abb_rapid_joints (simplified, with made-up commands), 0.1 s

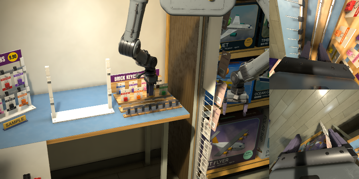R joints -46 26 -22 102 0 -50 34, 50 -240 124, 0 0 -100, 0 100 0, 94. L joints -14 12 -11 80 -20 -62 -32, 287 245 96, 0 0 -100, 89 46 0, 28. Torso joints 771. Base. Camera -1506 30 992, 89 15 -44, 17 -99 -1
T_ROB_R: MoveAbsJ [-46.3,25.8,-22.4,101.9,-0.3,-50.4,34.0], v10, fine, tool0;
T_ROB_R: g_MoveTo 94.0;
T_ROB_L: MoveAbsJ [-14.2,12.4,-10.6,79.9,-19.6,-62.0,-31.6], v10, fine, tool0;
T_ROB_L: g_MoveTo 27.7;
Set_torso [771.3];
Set_base [0.0,0.0,0.0];

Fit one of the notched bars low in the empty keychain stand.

T_ROB_R: MoveAbsJ [-46.5,25.9,-22.4,102.2,-0.2,-50.6,34.0], v20, fine, tool0;
T_ROB_L: MoveAbsJ [-14.3,12.3,-10.5,80.3,-19.8,-62.2,-31.5], v20, fine, tool0;
Set_torso [767.8];
Set_base [0.3,-0.1,0.0];
